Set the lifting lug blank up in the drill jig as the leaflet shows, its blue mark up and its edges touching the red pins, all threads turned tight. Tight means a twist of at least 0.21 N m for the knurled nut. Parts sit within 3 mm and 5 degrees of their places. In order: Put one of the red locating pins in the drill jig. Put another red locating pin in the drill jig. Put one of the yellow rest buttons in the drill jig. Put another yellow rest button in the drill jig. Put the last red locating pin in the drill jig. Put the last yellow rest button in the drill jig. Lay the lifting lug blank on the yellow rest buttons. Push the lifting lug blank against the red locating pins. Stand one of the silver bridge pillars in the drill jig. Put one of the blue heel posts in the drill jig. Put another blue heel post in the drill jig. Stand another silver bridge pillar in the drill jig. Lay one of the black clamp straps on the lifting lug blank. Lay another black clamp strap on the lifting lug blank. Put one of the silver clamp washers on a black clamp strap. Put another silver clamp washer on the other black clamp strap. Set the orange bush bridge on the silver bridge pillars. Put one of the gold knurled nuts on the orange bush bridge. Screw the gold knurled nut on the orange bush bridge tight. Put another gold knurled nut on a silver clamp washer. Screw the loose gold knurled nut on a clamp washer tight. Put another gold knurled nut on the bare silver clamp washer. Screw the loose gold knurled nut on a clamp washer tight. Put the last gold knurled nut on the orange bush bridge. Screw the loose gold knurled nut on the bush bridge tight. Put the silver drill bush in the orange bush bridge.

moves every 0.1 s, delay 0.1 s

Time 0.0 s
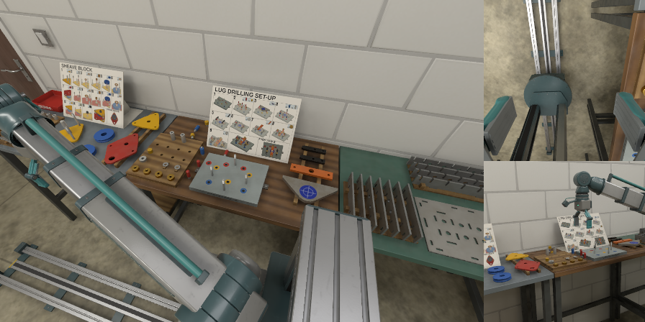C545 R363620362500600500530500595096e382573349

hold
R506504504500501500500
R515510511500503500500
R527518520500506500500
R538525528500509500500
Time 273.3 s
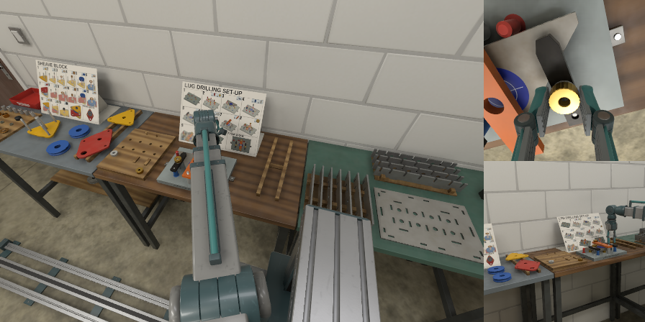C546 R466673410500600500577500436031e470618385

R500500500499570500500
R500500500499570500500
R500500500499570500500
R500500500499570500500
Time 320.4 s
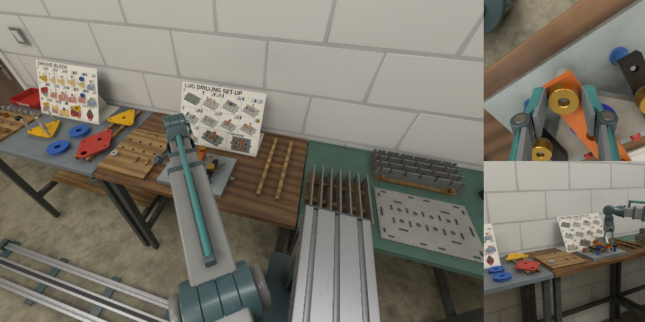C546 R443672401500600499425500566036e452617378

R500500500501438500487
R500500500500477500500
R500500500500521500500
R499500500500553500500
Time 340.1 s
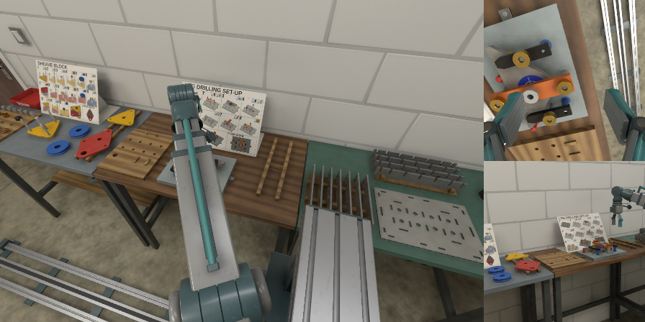C546 R456641392500600500448500414080e462592370

hold
hold
hold
hold
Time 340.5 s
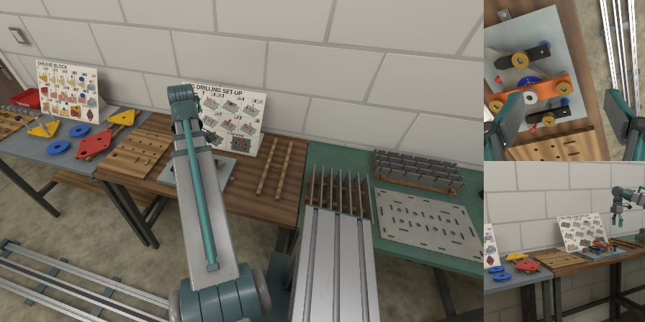C546 R456641392500600500448500414080e462592370

hold
hold
hold
hold
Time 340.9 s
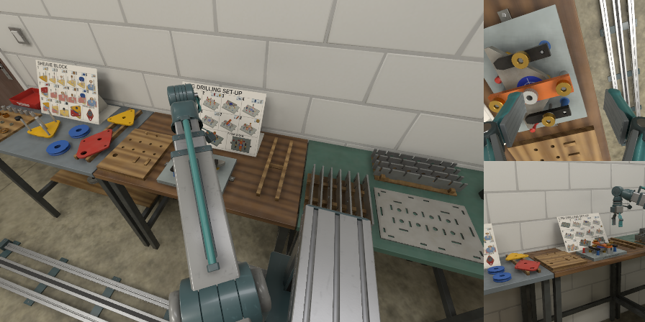C546 R456641392500600500448500414080e462592370

done
